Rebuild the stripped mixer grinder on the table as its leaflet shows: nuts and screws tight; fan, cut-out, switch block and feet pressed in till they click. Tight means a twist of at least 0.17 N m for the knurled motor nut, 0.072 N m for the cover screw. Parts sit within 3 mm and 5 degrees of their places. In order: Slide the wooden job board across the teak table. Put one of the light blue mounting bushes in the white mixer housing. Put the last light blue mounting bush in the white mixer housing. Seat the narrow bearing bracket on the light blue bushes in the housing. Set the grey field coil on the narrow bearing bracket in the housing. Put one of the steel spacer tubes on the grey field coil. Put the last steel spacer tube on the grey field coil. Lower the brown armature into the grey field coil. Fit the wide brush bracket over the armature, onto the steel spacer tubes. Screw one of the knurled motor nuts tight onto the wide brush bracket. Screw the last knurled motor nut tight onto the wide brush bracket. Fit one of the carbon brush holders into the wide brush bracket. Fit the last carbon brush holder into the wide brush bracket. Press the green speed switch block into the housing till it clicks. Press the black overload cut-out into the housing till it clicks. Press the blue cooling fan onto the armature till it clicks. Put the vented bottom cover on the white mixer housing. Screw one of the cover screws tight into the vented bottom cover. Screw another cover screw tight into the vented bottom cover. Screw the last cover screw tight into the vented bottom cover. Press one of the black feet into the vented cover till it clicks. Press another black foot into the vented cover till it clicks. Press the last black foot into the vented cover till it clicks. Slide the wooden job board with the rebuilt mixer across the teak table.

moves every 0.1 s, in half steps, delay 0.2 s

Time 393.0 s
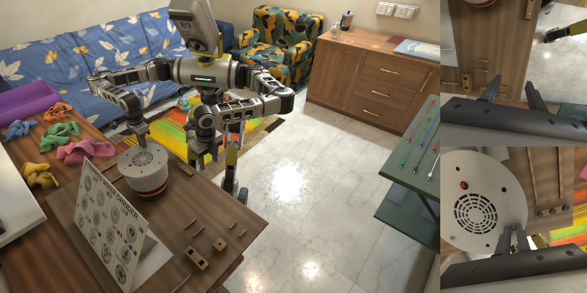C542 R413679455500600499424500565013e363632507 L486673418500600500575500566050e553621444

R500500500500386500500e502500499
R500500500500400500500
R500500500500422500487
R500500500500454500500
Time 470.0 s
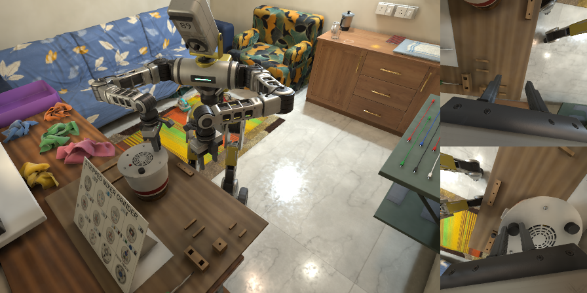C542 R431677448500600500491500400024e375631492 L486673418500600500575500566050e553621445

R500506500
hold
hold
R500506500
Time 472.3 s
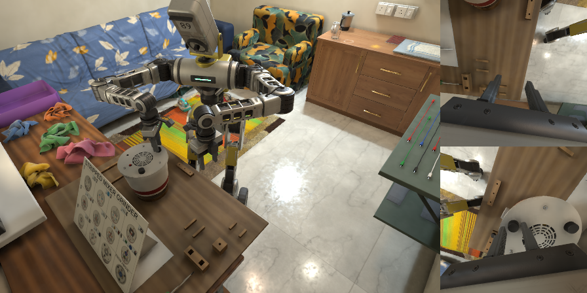C542 R431675448500600500491500400035e374630492 L486673418500600500575500566050e553621445

R441502577500502500504
R441512580
R444524577
R450550566
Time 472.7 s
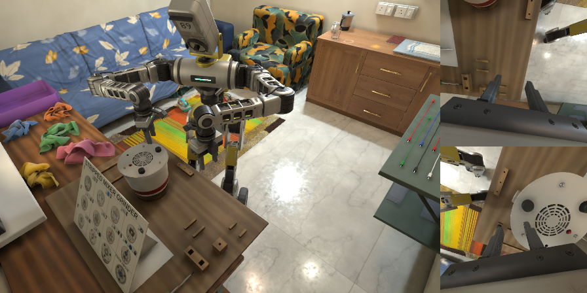C542 R422673460500600499491499400043e365630504 L486673418500600500576500566050e553621445

R460574552501502502503
R469588540
R477594533
R479596529502500499500e492522542
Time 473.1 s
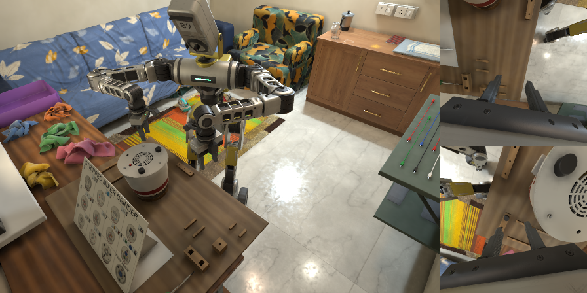C542 R411683474500600499490499401046e357635522 L486673418500600500575500566050e553621445

R479594526e495516535
R484582523
R488568518500500500503
R492550510
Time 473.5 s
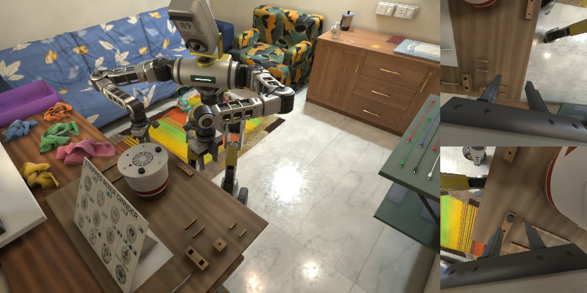C542 R406704481500600500490500401046e355640531 L486673418500600500575500566050e553621445

R496534505
R498516501
R500506500
hold
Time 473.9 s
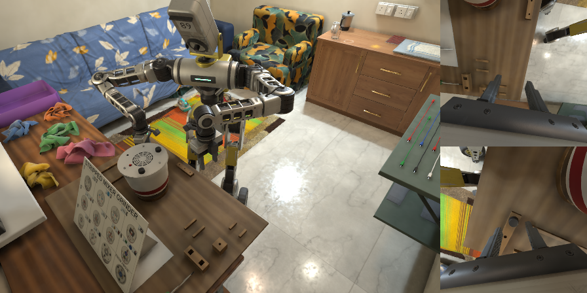C542 R404716484500600500490500401049e355643533 L486673418500600500575500566050e553621445

hold
hold
hold
R500512500500502500500
R499526498
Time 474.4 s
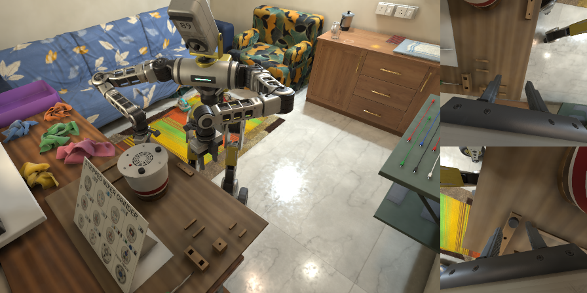C542 R404716483500600500490500401049e355643533 L486673418500600500575500566050e553621445

R500534500
R500530500
R500522500
R500514500
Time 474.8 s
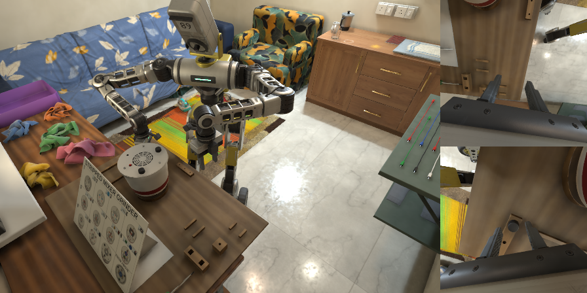C542 R404721484500600500489500401049e355645532 L486673418500600500575500566050e553621445

R500508500
hold
hold
hold
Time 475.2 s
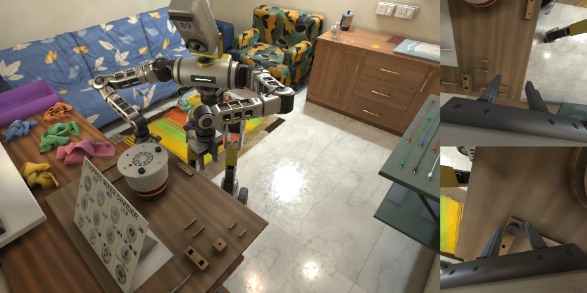C542 R404724483500600500489500401049e356646532 L486673418500600500575500566050e553621445

R500498500500500500460
R498498501498500501460
R498500501498500501466
hold
hold
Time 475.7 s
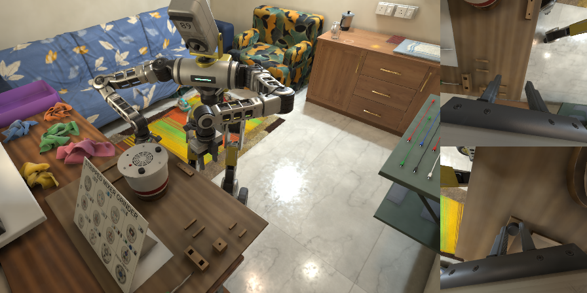C542 R404724483500600499489499401024e356646532 L486673418500600500575500566050e553621445

hold
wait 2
R500488500
R501472497
R499452491500502500500
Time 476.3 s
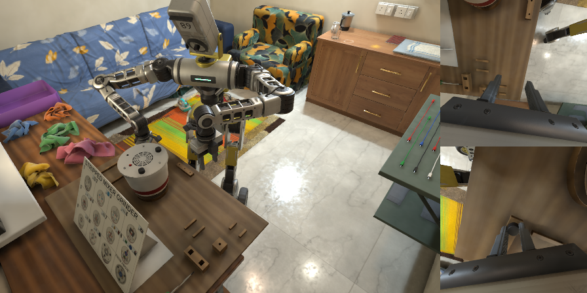C542 R404724484500600499489499401023e356646532 L486673418500600500575500566050e553621445

R499436484
R498418480502504499500
R497404475502506499500
R496398473501506502500e499466484
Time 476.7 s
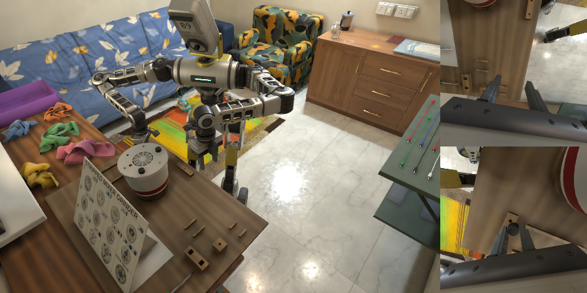C542 R404712481500600499488499401023e355643533 L486673418500600500575500566050e553621445

R497398471501506502500
R496398466500508500500
R497402461500508500500
R494416446500510500500
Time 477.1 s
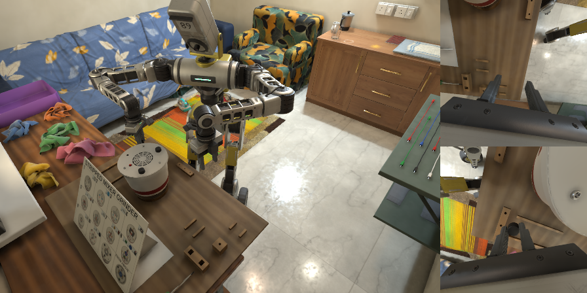C542 R403690475499600500483500401023e355637530 L486673418500600500575500566050e553621445

R492432428500510500500
R488462409500512500500
R490486400500514500500e527488430
R491500409500512500500
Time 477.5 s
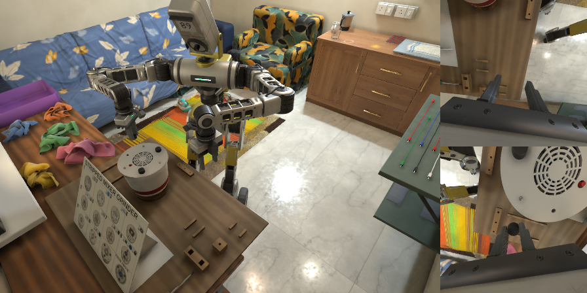C542 R402674462500600500476500403023e357632520 L486673418500600500575500566050e553621445

R491504424498510501500
R494512448498508501500
R496516469
R497512488
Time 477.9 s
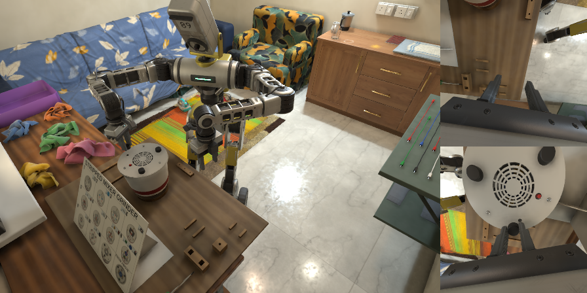C542 R400673444500600501468501405023e363630507 L486673418500600500575500566050e553621445

R498506497
hold
hold
hold
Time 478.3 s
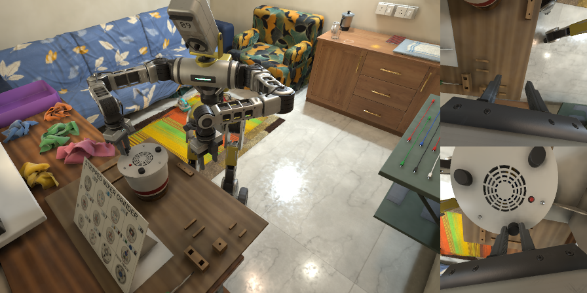C542 R400675442500600500466500406023e365631504 L486673418500600500575500566050e553621445

R500504500498500501500
R500508500
R500512500
R500512500
R500510500
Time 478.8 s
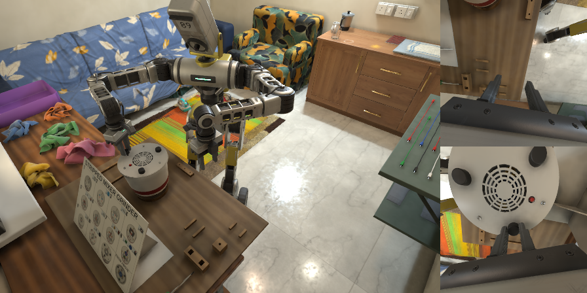C542 R400676442499600499467499406023e365632504 L486673418500600500575500566050e553621445

R500510500
hold
hold
hold
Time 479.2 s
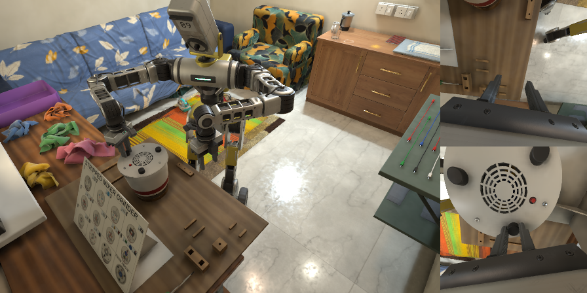C542 R400679442499600499467499406023e365633505 L486673418500600500575500566050e553621445

R500506500
R500512500
R501514502
R501518502
R501522502
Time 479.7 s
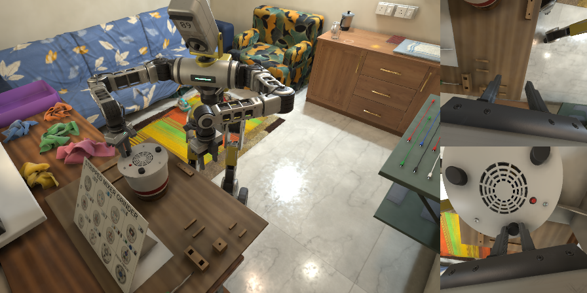C542 R400679442499600499466499406023e364633505 L486673418500600500575500566050e553621445

R501524502
hold
hold
R500512500
R500502500500500500510
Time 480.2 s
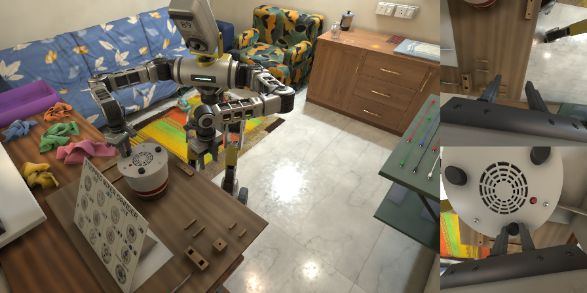C542 R400679442499600498466498406023e364633505 L486673418500600500575500566050e553621445

R500500500500500500508
R500498500
hold
hold
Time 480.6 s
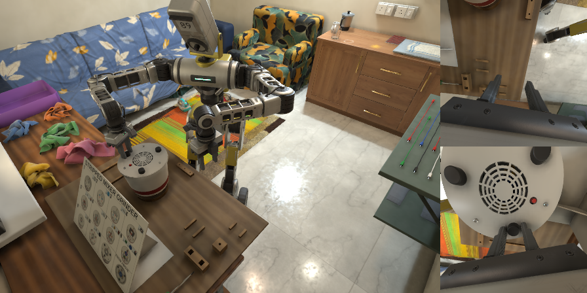C542 R400679442499600499466499406031e364633505 L486673418500600500575500566050e553621445

hold
R500476500 L523500501
R506456501 L550500502
R532458497500490500500 L579498502
R560472495500478500500 L594498503
